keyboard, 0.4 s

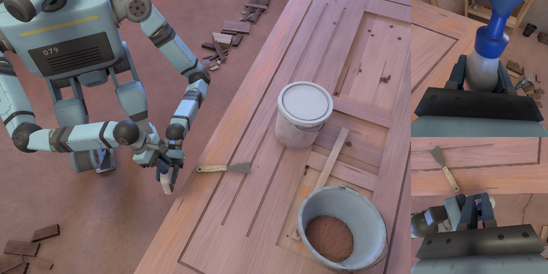R -168 990 530, 56 80 -19, -32 0 -95, 11. L -177 1095 529, -17 20 -97, -98 0 18, 44. Camera 2025, -3 84 54, 100 3 0

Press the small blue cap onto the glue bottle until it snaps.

R> r5 x11 L> d1 f3 x10
